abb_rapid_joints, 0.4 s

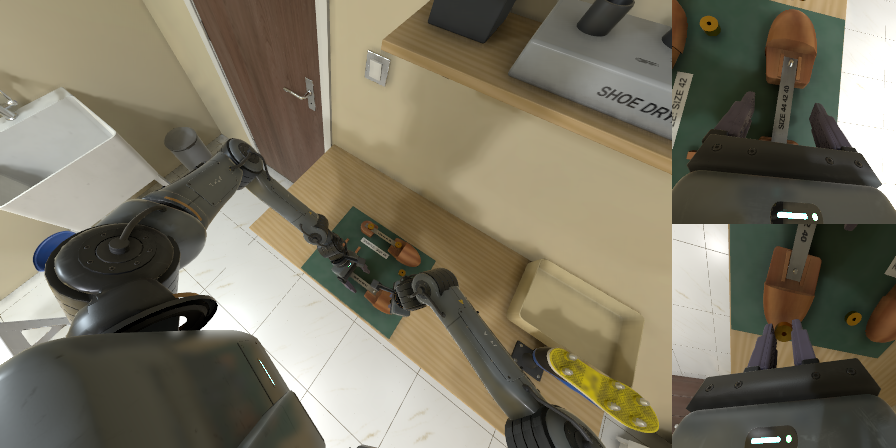R joints 62 12 -99 82 -70 -25 -150, 398 -24 93, 0 0 -100, 80 60 0, 24. L joints 54 45 -115 94 -7 -1 -134, 367 111 46, 14 -64 -76, -98 -22 0, 78. Torso joints 593. Base. Camera 198 46 903, 26 32 -91, 77 -64 0
T_ROB_R: MoveAbsJ [61.9,12.2,-99.2,81.5,-70.4,-24.8,-149.5], vmax, fine, tool0;
T_ROB_R: g_MoveTo 24.2;
T_ROB_L: MoveAbsJ [54.0,45.4,-114.7,94.0,-7.3,-0.7,-134.1], vmax, fine, tool0;
T_ROB_L: g_MoveTo 77.8;
Set_torso [592.5];
Set_base [0.0,0.0,0.0];

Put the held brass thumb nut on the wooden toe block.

T_ROB_R: MoveAbsJ [60.7,4.6,-100.0,75.4,-70.2,-25.2,-148.3], vmax, fine, tool0;
T_ROB_R: g_MoveTo 0.0;
T_ROB_L: MoveAbsJ [52.6,50.3,-115.5,93.2,-4.5,5.2,-137.6], vmax, fine, tool0;
Set_base [0.0,0.1,0.0];
